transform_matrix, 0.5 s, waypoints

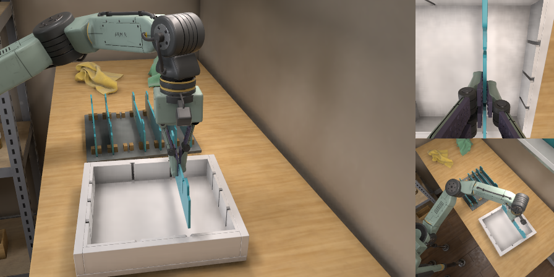R 671 -346 970, -1 -3 -100, 94 -34 0, 3. Camera 348 -966 1379, 47 76 -45, 86 -51 4
matrix: 0.342 0.940 -0.010 0.671 0.939 -0.342 -0.031 -0.346 -0.032 0.001 -0.999 0.970; gripper: 0.003

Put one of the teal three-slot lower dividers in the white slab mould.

matrix: 0.340 0.940 -0.012 0.673 0.940 -0.341 -0.032 -0.343 -0.034 0.000 -0.999 0.954; gripper: 0.000
